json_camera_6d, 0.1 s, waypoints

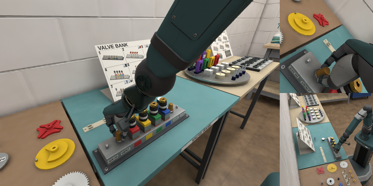R -65 126 396, 2 88 47, -78 -28 56, 7, tips 13 30 124, 17 59 125, 7 45 69. Base. Camera 360, -2 -88 -47
{"arm": {"position": [-0.065, 0.126, 0.396], "rotation": [-0.629, 0.377, -0.680, -0.777, -0.281, 0.563], "gripper": 0.007, "thumb": [0.013, 0.030, 0.124], "index": [0.017, 0.059, 0.125], "middle": [0.007, 0.045, 0.069]}, "base": [0.000, 0.000, 0.000]}

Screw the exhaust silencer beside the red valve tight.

{"arm": {"position": [-0.065, 0.125, 0.395], "rotation": [-0.635, 0.375, -0.676, -0.773, -0.286, 0.567], "gripper": 0.011, "thumb": [0.018, 0.027, 0.124], "index": [0.015, 0.063, 0.125], "middle": [0.007, 0.045, 0.069]}, "base": [-0.001, 0.000, 0.000]}
